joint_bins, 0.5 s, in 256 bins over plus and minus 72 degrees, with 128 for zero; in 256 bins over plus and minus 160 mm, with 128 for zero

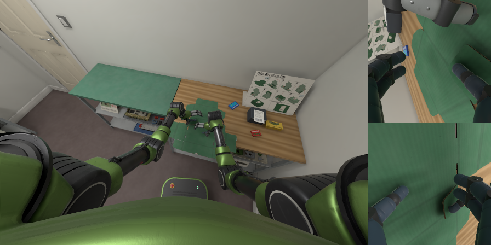R joints -9 9 84 -6 -95 -65, 529 -92 841, 15 53 -83, 23 80 56, 66, tips 0 -40 146, 12 43 147, -12 43 147. L joints -15 25 56 19 -72 -67, 625 -70 870, 19 -85 -49, -11 48 -87, 68, tips 0 43 146, 12 -43 147, -12 -43 147. Torso joints 713. Base. Camera 96 5 1702, 50 3 -87, 7 -100 0

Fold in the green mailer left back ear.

128 128 128 128 128 128 178 128 126 127 128 128 128 128 128 128 128 129 126 128 129 128 143 128 129 128 128 128 128 128 128 128 128 128 128 128
